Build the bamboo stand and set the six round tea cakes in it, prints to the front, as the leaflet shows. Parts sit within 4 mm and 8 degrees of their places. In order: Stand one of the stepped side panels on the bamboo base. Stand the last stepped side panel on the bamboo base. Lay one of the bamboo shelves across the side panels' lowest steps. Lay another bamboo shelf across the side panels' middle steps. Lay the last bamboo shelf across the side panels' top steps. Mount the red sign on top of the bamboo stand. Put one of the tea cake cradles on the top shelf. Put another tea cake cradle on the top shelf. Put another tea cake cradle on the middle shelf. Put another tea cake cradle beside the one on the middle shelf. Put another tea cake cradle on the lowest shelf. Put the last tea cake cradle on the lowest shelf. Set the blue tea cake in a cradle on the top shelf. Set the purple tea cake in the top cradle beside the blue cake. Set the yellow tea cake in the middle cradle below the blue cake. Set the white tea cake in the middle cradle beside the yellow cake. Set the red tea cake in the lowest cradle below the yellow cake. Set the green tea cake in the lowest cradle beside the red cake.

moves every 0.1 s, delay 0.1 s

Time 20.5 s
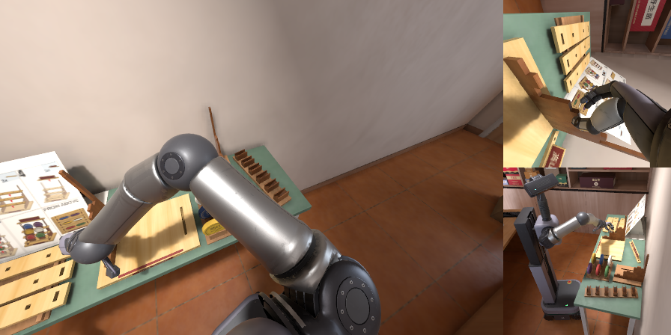C546 R386616296473575560406492468026t513519604i519559605m505558605r492534555e477540298 E461547

R537480535497499498500
R542489545497499498500e544485529
R545496549497499497500e546491531
R545498550498499497500e547495529
R546500550498499497500
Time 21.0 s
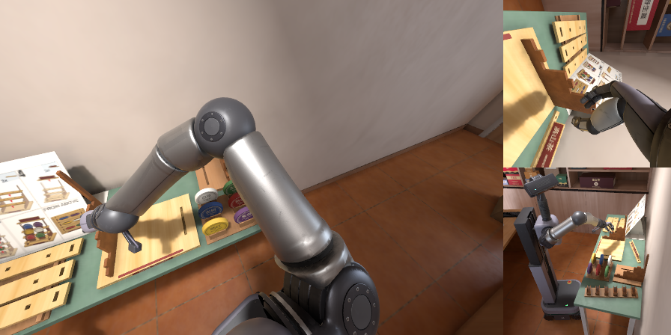C546 R403608311474578557406493466026t513519604i519559605m505558605r492534555e497530309 E461547

R546500550498499498500
R546500550498499498500
R546500550498499498500
R545500550498499497500
R545500549
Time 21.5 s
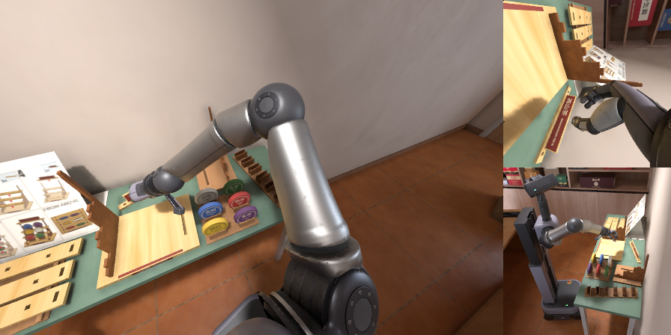C546 R422608332475580554407495465026t513519604i519559605m505558605r492534555e516529315 E461547

R545500549498500497500
R545500549498500498500
R544501548498499498500
R542502546498499498500
R539503544e512502502
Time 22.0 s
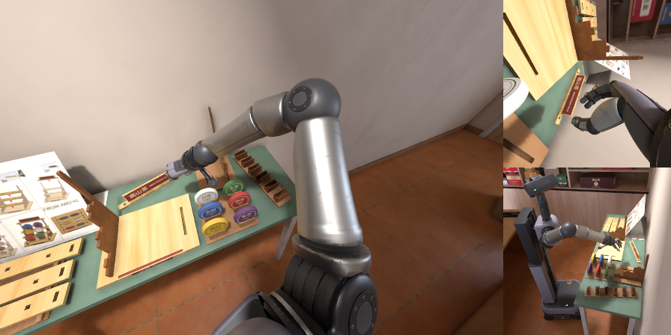C546 R441609354477583551407496464026t513519604i519559605m505558605r492534555e528529317 E461547

R537504542499500497500e508503502
R536505540499500498500e507506504
R536506540499499498500
R537507540498499498500
R536506539
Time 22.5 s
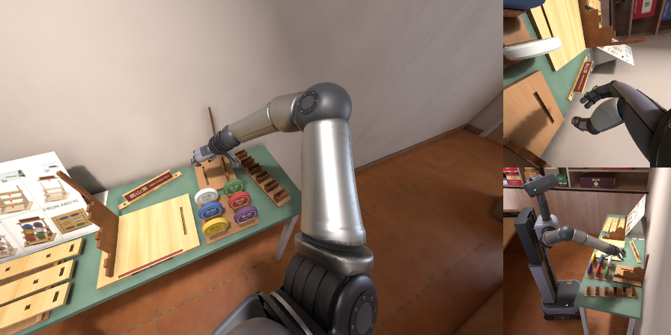C546 R457611372478584549407498462026t513519604i519559605m505558605r492534555e531532319 E461547

R532505534499500498500
R526505527499500498500
R515502516
R507501507
hold
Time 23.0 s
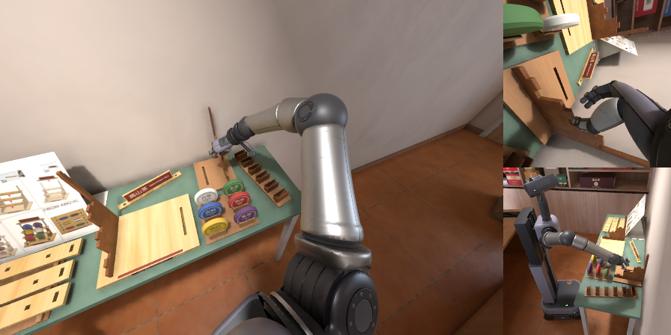C546 R468613383480586547408499462026t513519604i519559605m505558605r492534555e532537321 E461547

hold
hold
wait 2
R497508504
R494516508
R493525513
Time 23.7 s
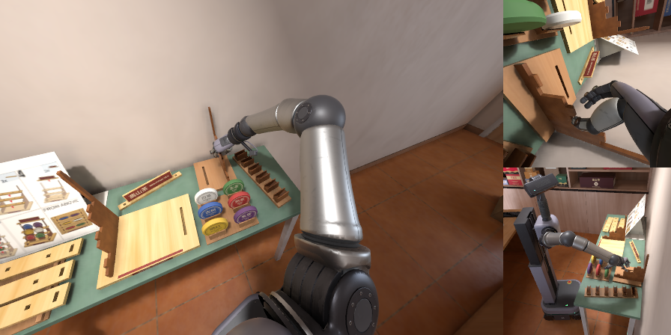C546 R468616386480586547407500462026t513519604i519559605m505558605r492534555e531539323 E461547

R492526514
R494525514
R495521511
R496514507
hold
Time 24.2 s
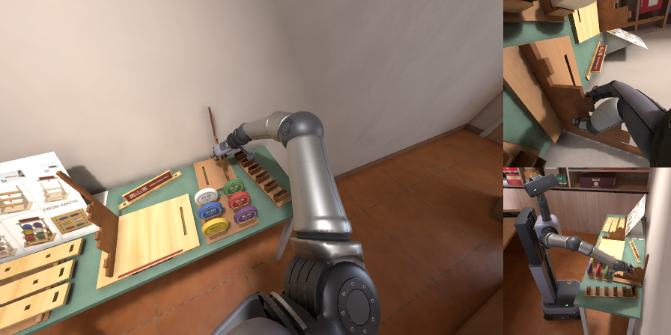C546 R465626391480586547407500462026t513519604i519559605m505558605r492534555e526549326 E461547

hold
R500499499
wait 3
Rt500504500i500495500m500495500
hold
Ri500495500m500495500
